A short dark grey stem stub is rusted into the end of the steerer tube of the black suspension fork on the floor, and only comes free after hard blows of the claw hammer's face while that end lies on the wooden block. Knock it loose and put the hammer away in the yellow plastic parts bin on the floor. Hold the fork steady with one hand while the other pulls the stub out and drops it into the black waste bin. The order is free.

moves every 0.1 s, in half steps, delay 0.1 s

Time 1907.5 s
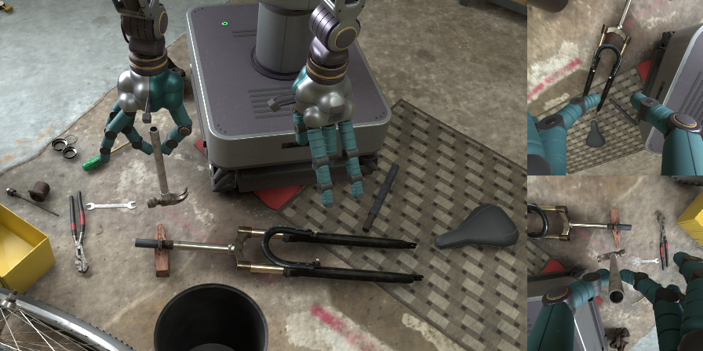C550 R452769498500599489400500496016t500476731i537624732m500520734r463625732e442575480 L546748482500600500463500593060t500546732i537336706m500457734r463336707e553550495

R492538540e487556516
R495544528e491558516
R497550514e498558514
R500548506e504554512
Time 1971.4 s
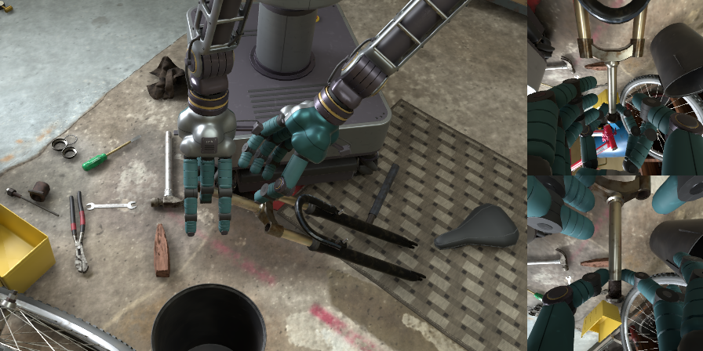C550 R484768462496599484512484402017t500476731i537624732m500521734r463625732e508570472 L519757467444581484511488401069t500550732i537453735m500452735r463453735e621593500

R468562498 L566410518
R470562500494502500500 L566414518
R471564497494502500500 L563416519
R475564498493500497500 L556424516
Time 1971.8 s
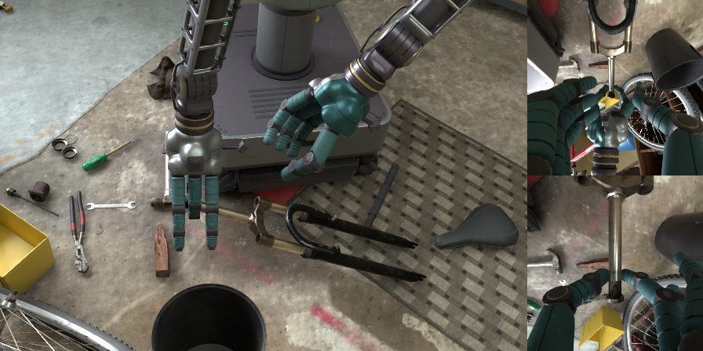C550 R477783462497598482511483402017t500476731i537624732m500521734r463625732e499586473 L533739470444582484511488401070t500550732i537452735m500452735r463453734e634574501

R475566498493500497500 L546436514
R477566499 L536450513
R477566497494502500500 L527460509
R480566496494502500500 L515476506
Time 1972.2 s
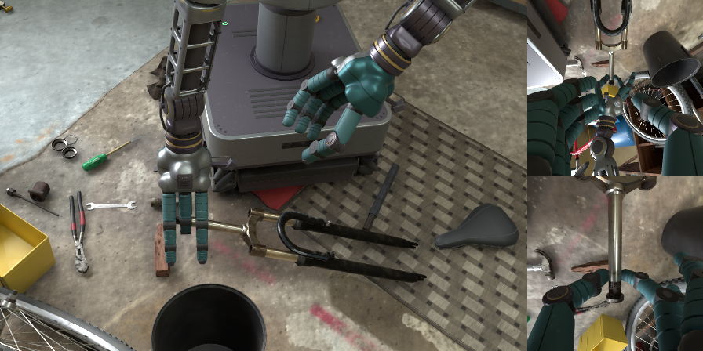C550 R472799461499598480511481402017t500476731i537624732m500521735r463625732e490601477 L542727472444582485510489401070t500550732i537452735m500452735r463453734e645562506

R483566499492502499500
R486566498492502499500
R487568499493502497500e477580545
R487568499e475582550
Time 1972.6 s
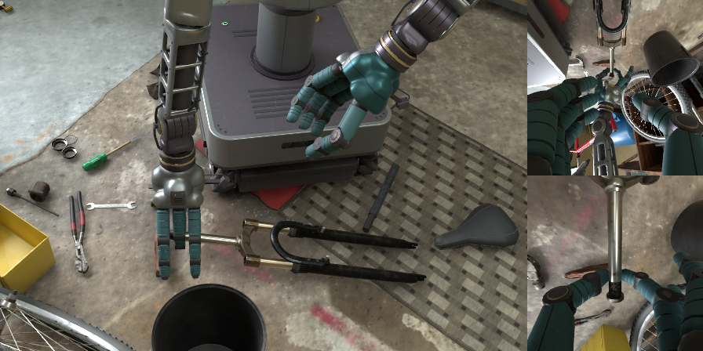C550 R468815460500598478509479403017t500476731i537624732m500521735r463625732e483617484 L543726473444581486509489401070t500550732i537452735m500452735r463453734e649561508

R489566500493502497500
R494560500
R496552500492502499500
R497536501
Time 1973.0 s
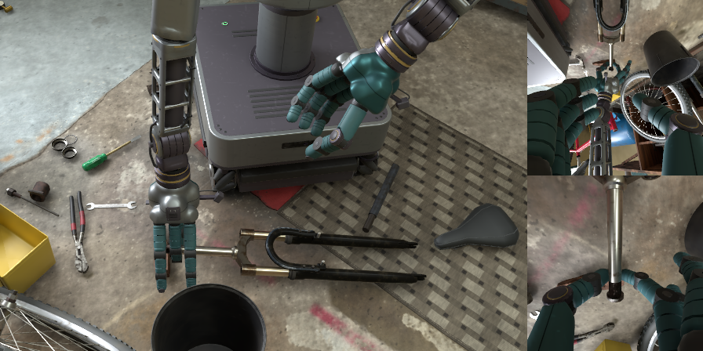C550 R466830460502597477507477403017t500476731i537624732m500521735r463625732e474633495 L543726473444581486509489401070t500550732i537452735m500452735r463453734e649561508

R499522502494502500500
R501506498
R500496500
hold
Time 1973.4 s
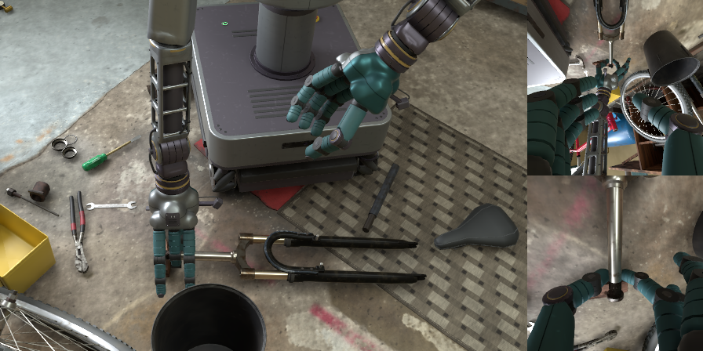C550 R466836460502597476506475403017t500476731i537624732m500521735r463625732e471642503 L543726473444581486509489401070t500550732i537452735m500452735r463453734e649561509

hold
hold
R500492500
R500496500
R500498500
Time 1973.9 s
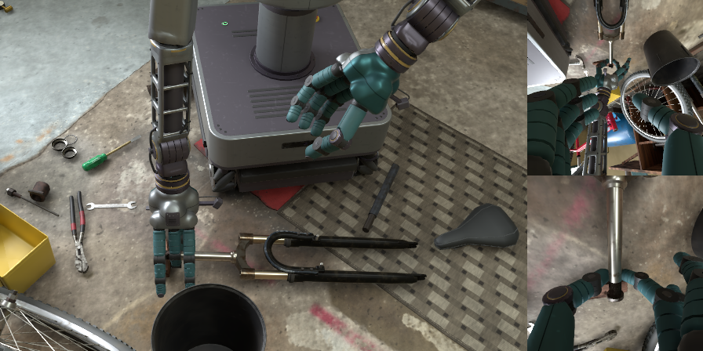C550 R466835460502597475506475403017t500476731i537624732m500521735r463625732e472642503 L543726473443581486509489401070t500550732i537452735m500452735r463453734e650562509

R500498500
Rt500516494i500500501m500473488r500499500e496506505
R500498500t500511496i500498501m500481492r500497501
Rt500508498m500486495e490508509
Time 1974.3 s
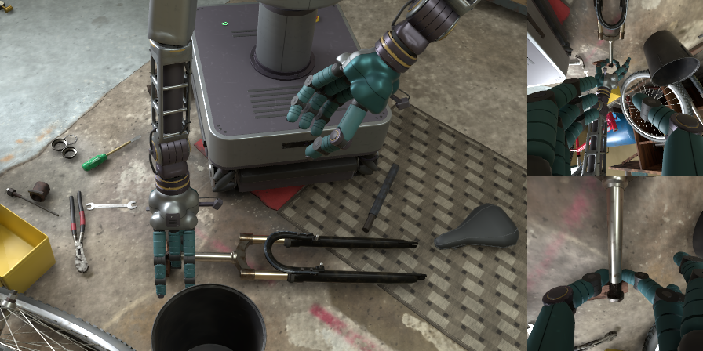C550 R466836460502597475506475403017t500476731i537624732m500521735r463625732e471643504 L543726473443581486509489401070t500550732i537452735m500452735r463453734e650562509

R500500500t500510497i500499500m500483493r500499500
R500496500t500512496m500479492r500501500
Rt500513495i500502500m500479491
hold
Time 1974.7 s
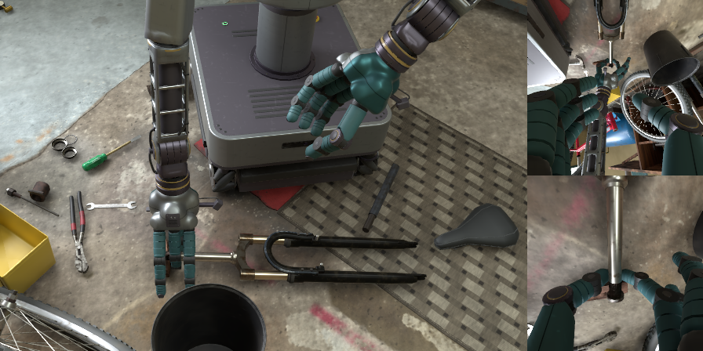C550 R466837459502597475506475403017t500476732i537623733m500521735r463622733e469644505 L543726473443581486509489401070t500550732i537452735m500452735r463453734e650562509

Ri500501500
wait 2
Rt500509497m500486495
Rt500502499m500497499
Rt500499500m500501500
Rt500498500m500501500
Rt500498500m500501500
Rt500498500m500502500
Rt500493500i500511494m500508499r500512494
Rt500489500i500522488m500512499r500522488
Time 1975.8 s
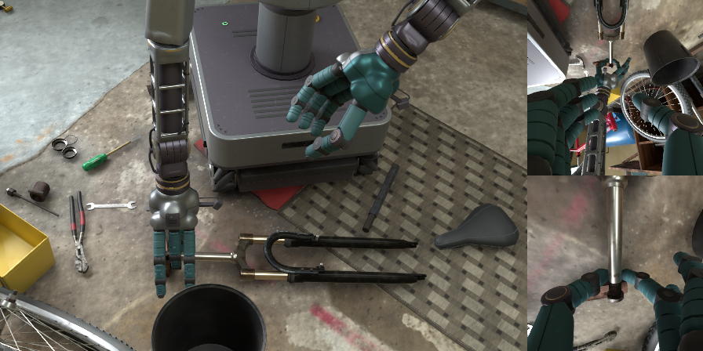C550 R466836459502597474506474404022t500473732i537624733m500523735r463624733e469643505 L543726473443581486509489401070t500550732i537452735m500452735r463453734e650562509

Rt500491500i500522488m500509499r500531481
Rt500495500i500521486m500505500r500524484
Rt500499500i500519486r500518486
Ri500516488r500510492
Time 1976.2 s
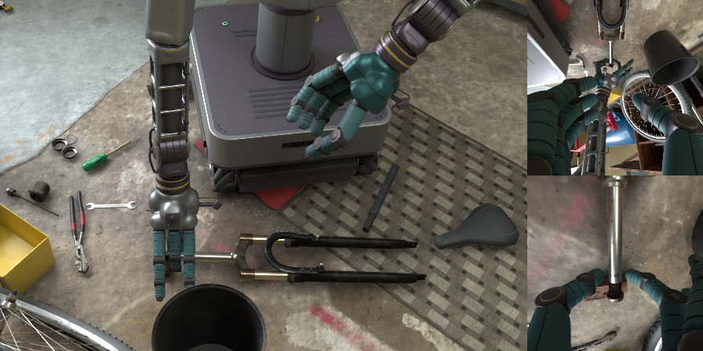C550 R466836459502597474506474404042t500463732i537647720m500534734r463653716e470643505 L543726473443581486509489401070t500550732i537452735m500452735r463453734e650562509

Ri500511492r500507494
hold
Ri500501499
hold
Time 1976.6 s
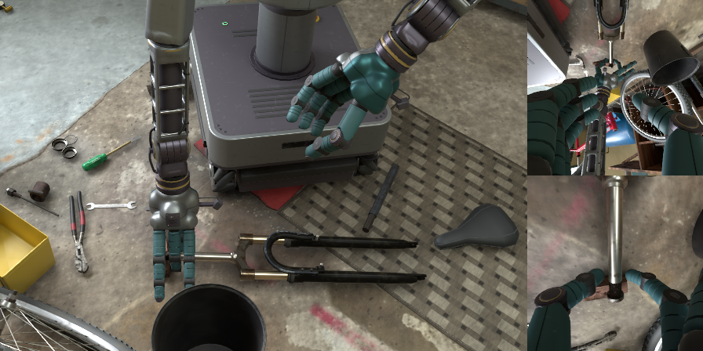C550 R466836459502597474506474404042t500463732i537663707m500534734r463663707e470643505 L543726473443581486509489401070t500550732i537452735m500452735r463453734e650562509

hold
R501474507t500498500i500502498m500502500
R501450513i500503497
R499426519500502500500
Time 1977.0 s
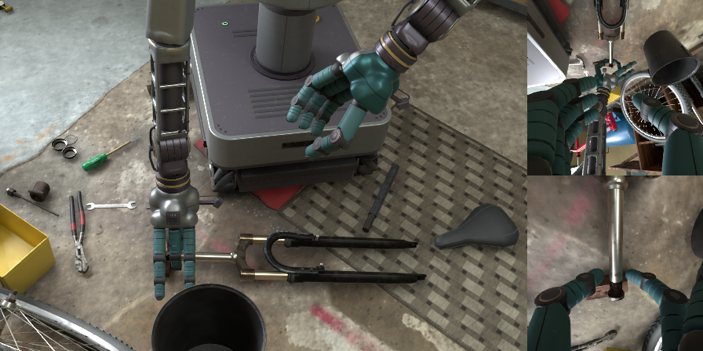C550 R466834460502597474506474404044t500463732i537662709m500534734r463664707e470642503 L543726473443581486509489401070t500550732i537452735m500452735r463453734e650562509

R498420527503506499500
R496426531507512499500
R493442534510520497500
R491458533512528496500
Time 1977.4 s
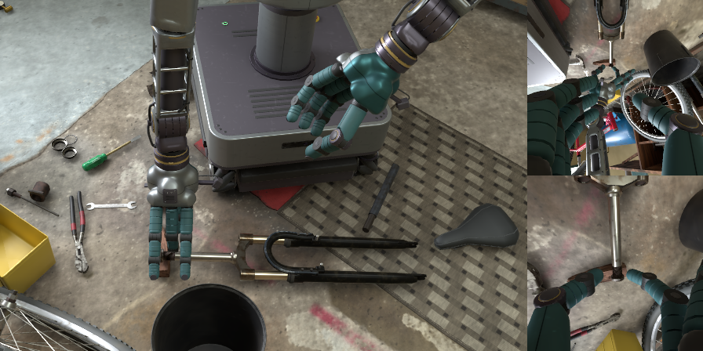C550 R465819466501597474500474403046t500462732i537661709m500536734r463664707e474626490 L543726473443581486509489401070t500550732i537452735m500452735r463453734e650562509

R487466536513532495500
R486468535513534495500
R485468537515534495500
R487468538515534495500
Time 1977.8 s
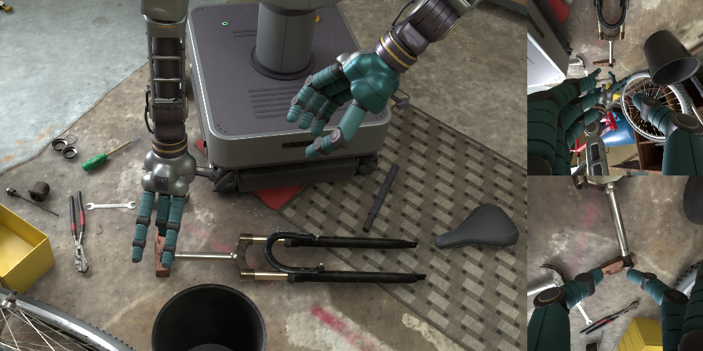C550 R462813473499598482477482404046t500461732i537661709m500536734r463664707e470617486 L543726473443581486509489401070t500550732i537452735m500452735r463453734e650562509

R487468536513534495500
R486470535512534496500i500504496
R483470536512534496500
R487470538513534495500
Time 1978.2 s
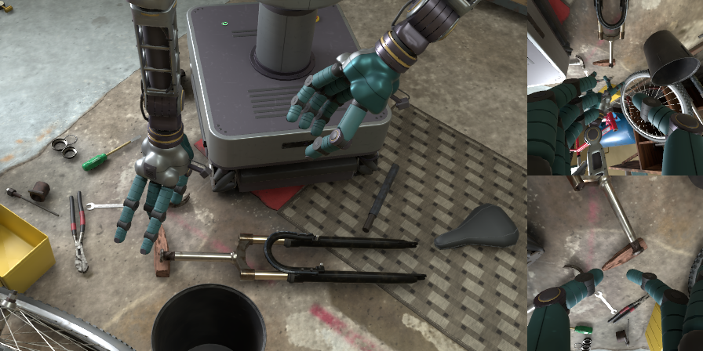C550 R459807481498599490454490412046t500461732i537661709m500536734r463664707e465610483 L543726473443581486509489401070t500550732i537452735m500452735r463453734e650562509

R484470539511534494500
R485478541509534495500
R487486547508534497500
R490498552505536498500
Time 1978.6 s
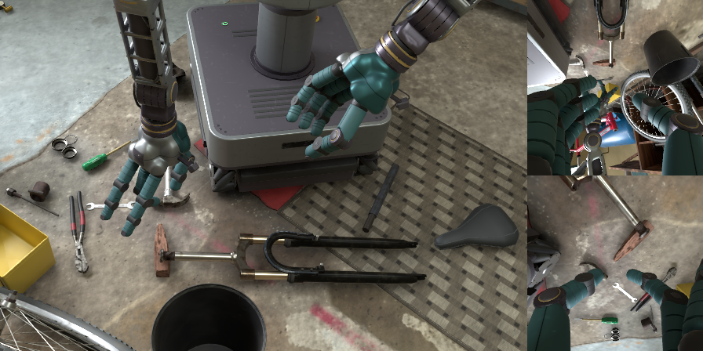C550 R456802489499600497433497426046t500461732i537661710m500536734r463664707e456605483 L543726473443581486509489401070t500550732i537452735m500452735r463453734e650562509

R490506556503536497500
R490512561501536498500
R491514563501536498500e463526526
R491516563500536500500e462530530
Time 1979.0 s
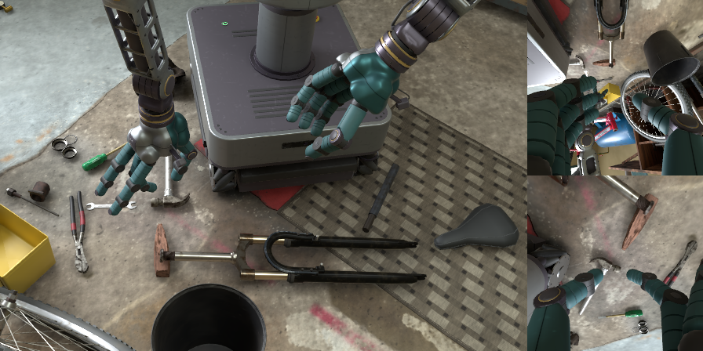C550 R454804501500600499416499446046t500461732i537661710m500536734r463664707e448607487 L543726473443581486509489401070t500550732i537452735m500452735r463453734e650562509

R491518563500534500500e455530536
R492516562500534500500e452530539
R494514558499532497500e454528538
R492512551499528497500e460526535
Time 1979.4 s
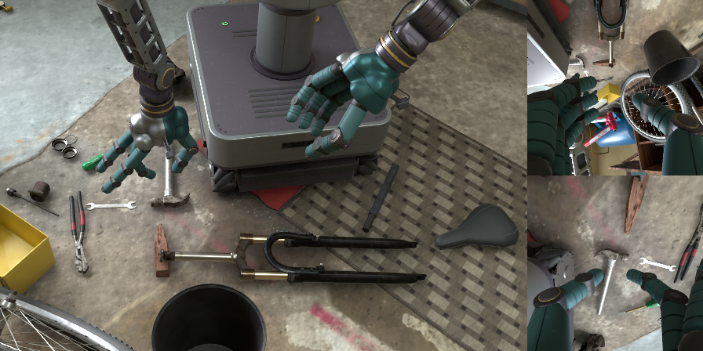C550 R452808513499600500405499469046t500461732i537661710m500536734r463664707e440612493 L543725473443581486509489401070t500550732i537452735m500452735r463453734e650562509

R493510543500524500500e465522533
R495506534500520500500e471518529
R498504527500514500500e478514521
R498502514e488510513
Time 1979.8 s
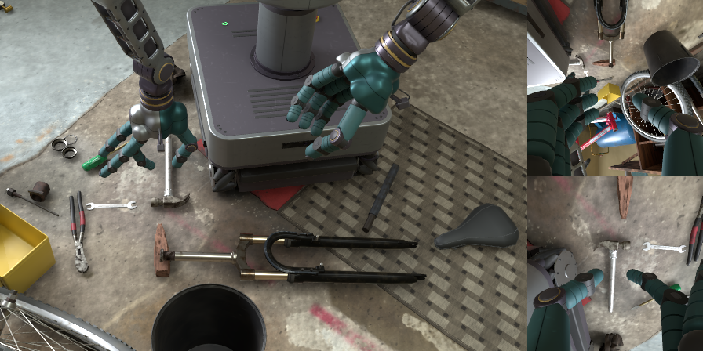C550 R450811522500600500401500485046t500461732i537661710m500536734r463664707e433616500 L543726473443581486509489401070t500550732i537452735m500452735r463453734e650562509

R500498506500502500500e498504504
hold
hold
hold
hold
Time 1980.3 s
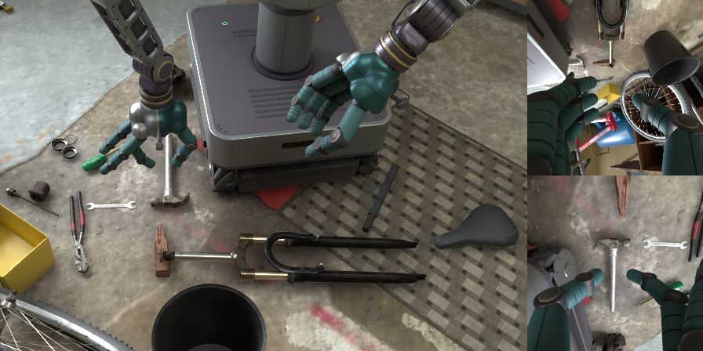C550 R450811523500600500401500487046t500461732i537661710m500536734r463664707e431617501 L543726473443581486509489401070t500550732i537452735m500452735r463453734e650562509

hold
R501498498
hold
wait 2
Rm500501500
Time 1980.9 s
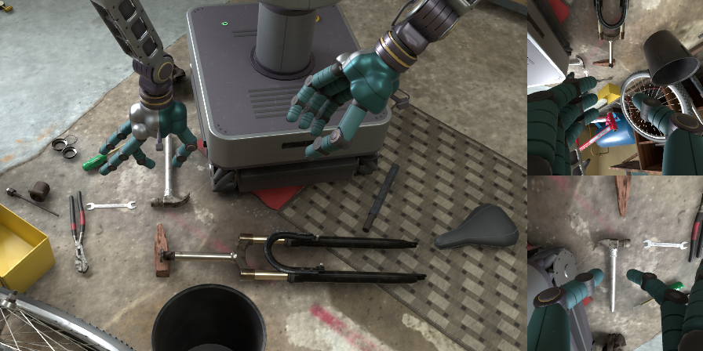C550 R450812523500600500401500487046t500461732i537661710m500536734r463664707e431617501 L543726473443581486509489401070t500550732i537452735m500452735r463453734e650562509

Rt500488504i500499501m500512504r500494505
Rt500462508i500483512m500534506r500479516
Rt500439505i500470519m500557506r500466522
Rt500432497i500462521m500565498r500465521
Rt500453494i500471514m500547494r500471514
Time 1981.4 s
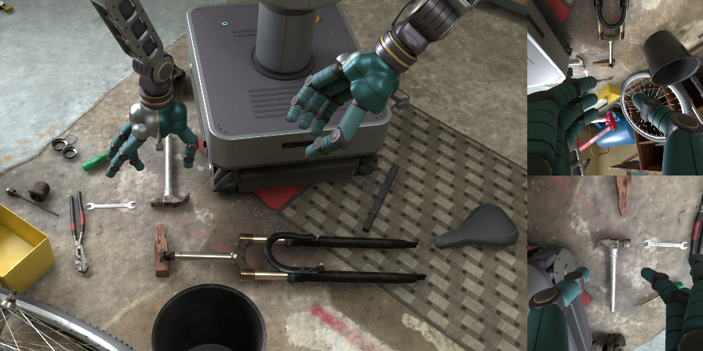C550 R450812523500600500401500487131t500420740i537639724m500579742r463639725e431617501 L543726473443581486509489401070t500550732i537452735m500452735r463453734e650562509

Rt500474494m500527493
Rt500489496
Rt500494498
Rt500492497
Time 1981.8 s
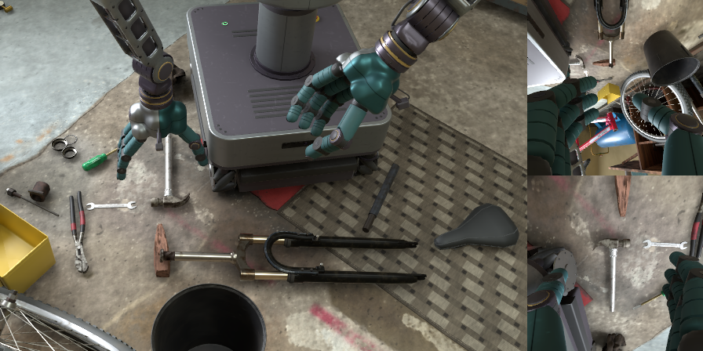C550 R450812523500600500401500487202t500386734i537617735m500616735r463617734e431617501 L543726473443581486509489401070t500550732i537452735m500452735r463453734e650562509

R501502509t500500498i500496500m500497500r500496500
R498514532498504504500t500508498i500491500m500491500r500491500
R495526554500506506500i500489500m500489500r500488500
R495520543500506506500t500509499i500489499m500490499r500488500
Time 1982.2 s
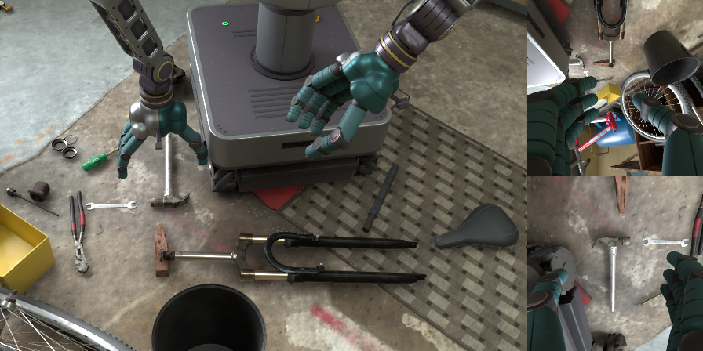C550 R450814526499600500401499488192t500390733i537610735m500610735r463610735e430619503 L543726473443581486509489401070t500550732i537452735m500452735r463453734e650562509

R497506518498502504500t500506499i500489499m500490499r500488499
Rt500506500i500489500m500489500r500489500
Rt500506500i500488500m500488500r500488500
Rt500507500i500488500m500488500r500487500
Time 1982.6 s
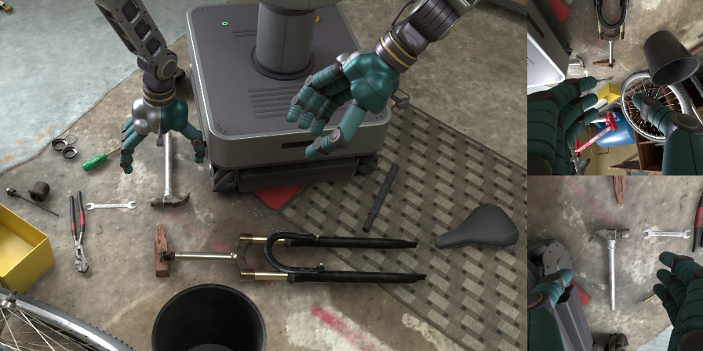C550 R449816530497600499401497490171t500398732i537596735m500597735r463595734e430623505 L543726473443581486509489401070t500550732i537452735m500452735r463453734e650562509

R500496500t500507500i500488500m500489500r500488500
Rt500508500i500488500m500488500r500488500
Rt500508499i500488500m500488500r500488500
Rt500509499i500488500m500488500r500488500
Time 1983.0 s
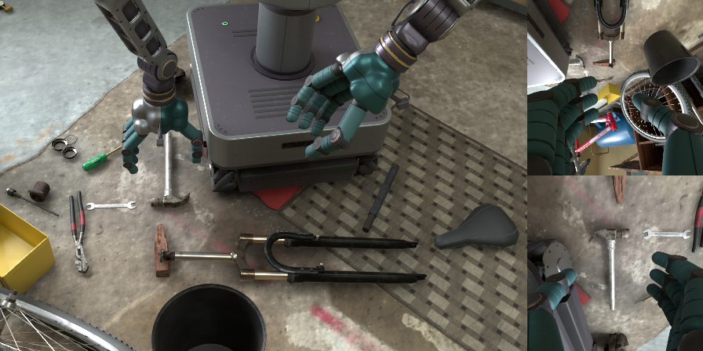C550 R449816530497600499401497490148t500406732i537581734m500582735r463580734e431623505 L543726473443581486509489401070t500550732i537452735m500452735r463453734e650562509

Rt500510499i500488500m500488500r500488500
Rt500511500i500488500m500488500r500488500
Rt500511500i500488500m500488500r500488500
Rt500512500i500488500m500488500r500488500
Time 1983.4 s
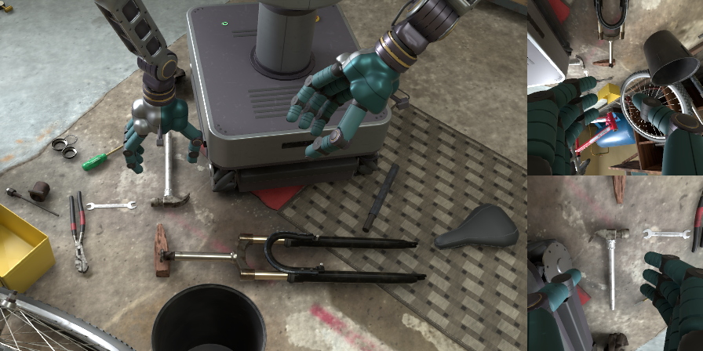C550 R449816530497600499401497490122t500417732i537567734m500568735r463566734e431623505 L543726473443581486509489401070t500550732i537452735m500452735r463453734e650562509

Rt500512500i500488500m500488500r500488500
Rt500511500i500488500m500488500r500488500
Rt500512500i500488500m500488500r500488500
Rt500512500i500488500m500488500r500488500
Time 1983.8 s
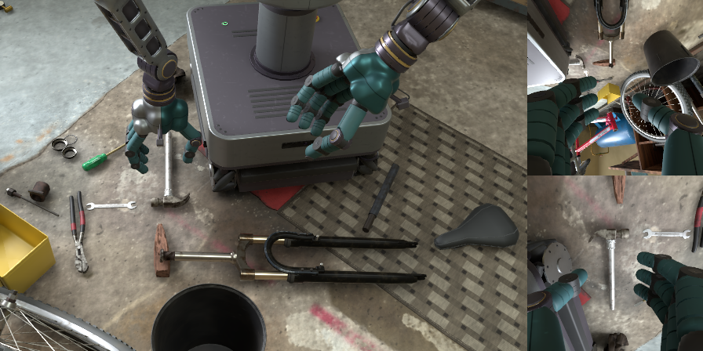C550 R449816530497600499401497490095t500430732i537553735m500553735r463551734e431623505 L543726473443581486509489401070t500550732i537452735m500452735r463453734e650562509

Rt500512500i500488500m500488500r500488500
Rt500512500i500488500m500488500r500488500
Rt500512500i500489500m500488500r500495500
Rt500512500i500495500m500495500r500495500
